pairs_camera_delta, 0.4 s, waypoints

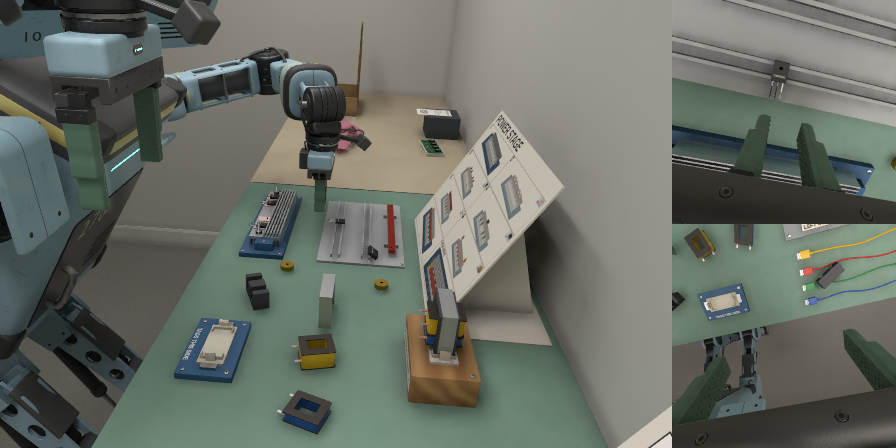R -191 -49 491, -4 90 44, -7 43 -90, 110. L -33 -46 1141, -5 90 44, -7 43 -90, 28. Base. Camera 523, 5 -90 -44

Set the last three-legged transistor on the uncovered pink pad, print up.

R: position x=+0 y=+0 z=+0 rotation rx=+0.0 ry=+0.0 rz=+0.0 | L: position x=+41 y=+11 z=+17 rotation rx=+0.0 ry=+0.4 rz=+0.3
